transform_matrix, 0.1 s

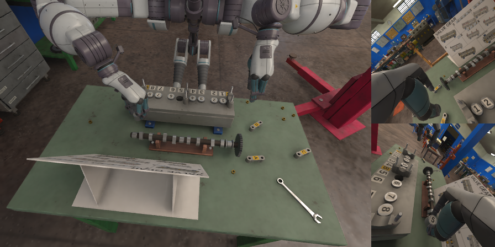R 741 -170 132, 8 -4 -100, 45 89 0, 13, tips 22 34 153, 23 81 154, 9 56 79. L 668 245 222, 0 10 -100, -100 1 0, 25, tips 22 -26 153, 22 -90 155, 8 -54 93. Base. Camera 1171 38 651, -61 -3 -79, -9 100 3
right matrix: -0.891 0.448 0.078 0.741 0.446 0.894 -0.043 -0.170 -0.089 -0.003 -0.996 0.132; gripper: 0.013; thumb: 0.022 0.034 0.153; index: 0.023 0.081 0.154; middle: 0.009 0.056 0.079
left matrix: -0.007 -1.000 -0.001 0.668 -0.995 0.007 0.099 0.245 -0.099 0.001 -0.995 0.222; gripper: 0.025; thumb: 0.022 -0.026 0.153; index: 0.022 -0.090 0.155; middle: 0.008 -0.054 0.093
base: 0.000 0.000 0.000

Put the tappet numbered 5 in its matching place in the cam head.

right matrix: -0.804 0.590 0.075 0.731 0.588 0.807 -0.050 -0.140 -0.090 0.004 -0.996 0.138; gripper: 0.000; thumb: 0.022 0.044 0.151; index: 0.025 0.071 0.152; middle: 0.009 0.056 0.078
left matrix: -0.007 -1.000 0.001 0.668 -0.995 0.007 0.099 0.245 -0.099 0.000 -0.995 0.222
